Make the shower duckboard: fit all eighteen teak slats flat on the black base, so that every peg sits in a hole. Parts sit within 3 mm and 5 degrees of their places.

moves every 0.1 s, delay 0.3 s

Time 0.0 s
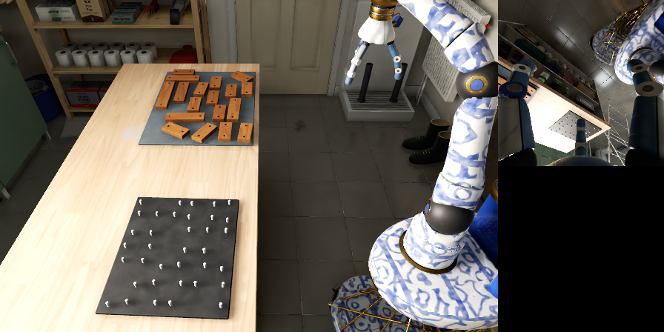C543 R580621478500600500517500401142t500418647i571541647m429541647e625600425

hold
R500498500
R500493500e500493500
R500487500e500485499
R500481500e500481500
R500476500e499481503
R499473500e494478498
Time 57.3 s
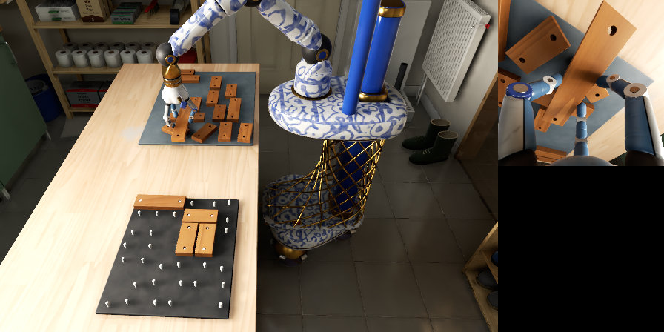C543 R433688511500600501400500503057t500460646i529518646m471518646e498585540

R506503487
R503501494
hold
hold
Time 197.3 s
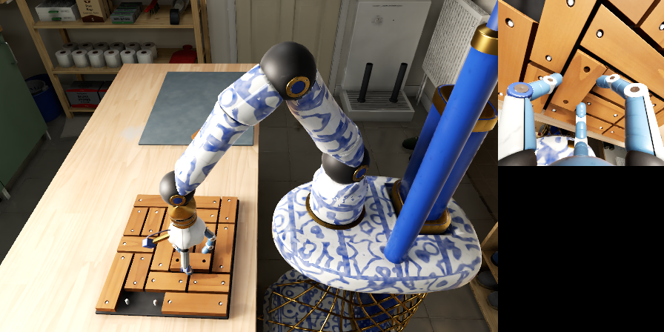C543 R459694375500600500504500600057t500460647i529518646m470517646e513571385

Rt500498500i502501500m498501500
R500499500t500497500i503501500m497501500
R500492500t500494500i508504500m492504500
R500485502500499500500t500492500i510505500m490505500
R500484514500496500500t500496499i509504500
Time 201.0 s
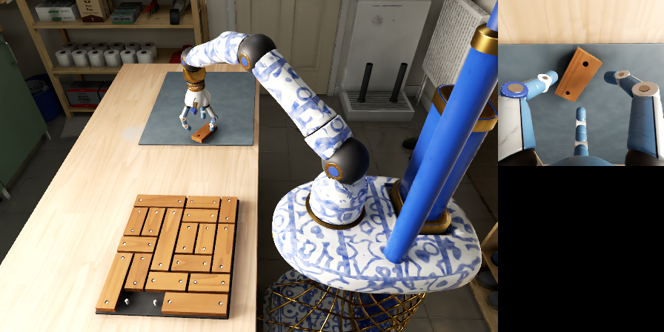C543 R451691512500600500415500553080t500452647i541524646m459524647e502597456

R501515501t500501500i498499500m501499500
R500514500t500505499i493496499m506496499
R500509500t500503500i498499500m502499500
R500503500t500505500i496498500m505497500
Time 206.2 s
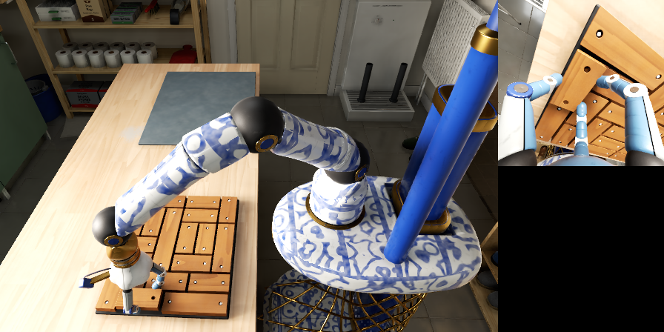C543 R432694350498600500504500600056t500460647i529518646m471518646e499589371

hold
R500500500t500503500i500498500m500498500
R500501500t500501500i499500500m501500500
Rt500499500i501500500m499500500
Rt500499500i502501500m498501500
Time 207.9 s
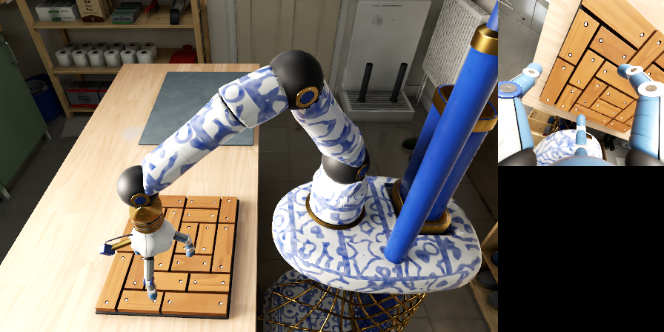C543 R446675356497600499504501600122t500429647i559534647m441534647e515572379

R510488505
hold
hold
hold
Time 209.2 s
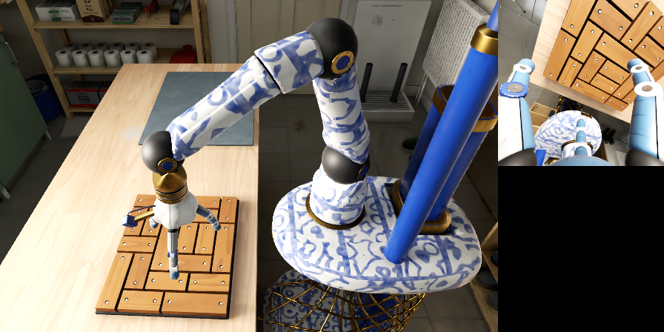C543 R459660362498600500504500600142t500418647i571541647m429541647e530563389

done
